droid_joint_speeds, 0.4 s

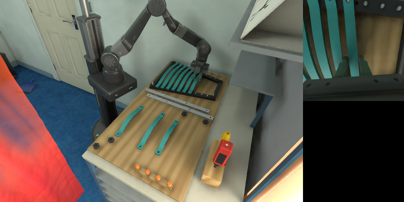R joints -46 50 70 0 61 119, 511 382 58, 0 1 -100, 95 30 0, 27. Torso joints 484. Base. Camera 1010 -538 745, -53 52 -67, 69 72 1

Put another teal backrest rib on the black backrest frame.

[0.02, -0.10, -0.01, 0.00, 0.11, -0.02, 0.75, 0.000, 0.000, 0.000, 0.000]
